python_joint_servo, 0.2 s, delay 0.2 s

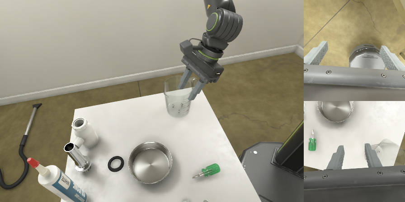R joints -26 84 129 45 -68 66, 350 -499 230, 33 -26 -91, -41 -90 11, 42. L joints 44 9 53 10 -96 5, 641 234 108, 0 0 -100, 0 -100 0, 110. Torso joints 840. Camera 734 -317 640, -52 -45 -73, -57 81 -9
right.servo_j([-0.448, 1.470, 2.250, 0.786, -1.179, 1.152])
right.gripper.move(0.042)
left.servo_j([0.766, 0.149, 0.928, 0.178, -1.676, 0.090])
left.gripper.move(0.110)
torso.move(0.840)

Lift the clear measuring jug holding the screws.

right.servo_j([-0.409, 1.087, 2.298, 0.303, -1.387, 1.182])
left.servo_j([0.767, 0.148, 0.925, 0.177, -1.675, 0.091])
